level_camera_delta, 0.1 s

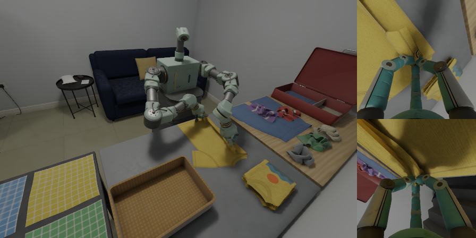R 245 647 899, 58 73 36, -67 18 73, 2, tips 0 -10 145, 6 2 146, -9 3 146. L 372 620 618, 49 87 2, 83 -47 30, 3, tips 0 5 147, 10 -6 146, -9 -8 147. Base. Camera 1492, 5 61 79, 100 -8 0

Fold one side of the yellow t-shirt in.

R494504497502500498536t500527481i465481466m536482467 L485516490499500496536t500470478i466520469m535523466 B500500500
